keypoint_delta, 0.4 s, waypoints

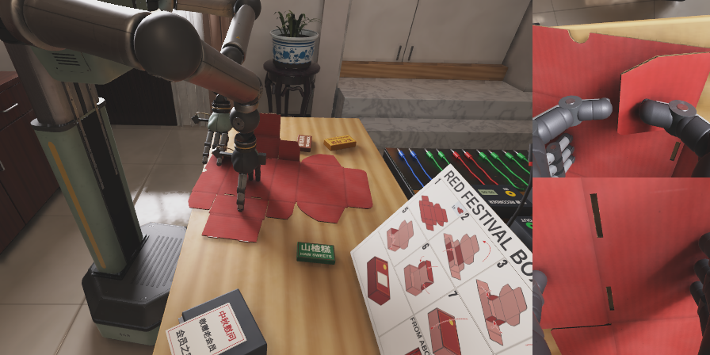R -45 569 730, 0 100 1, 16 -1 99, 126, tips 0 -75 144, 23 70 147, 0 70 147, -23 70 147. L -142 554 896, -5 96 -28, 15 28 95, 20, tips 0 23 127, 23 -91 138, 0 -15 128, -23 -91 138. Base. Camera 586, 1 58 81, 100 -3 0

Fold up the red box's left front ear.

R499518498501498512497501485t500504501i500500501m500499500r500501500 L510476515501501523505516547t500493499i500507504m500507499r500501501 B500500500
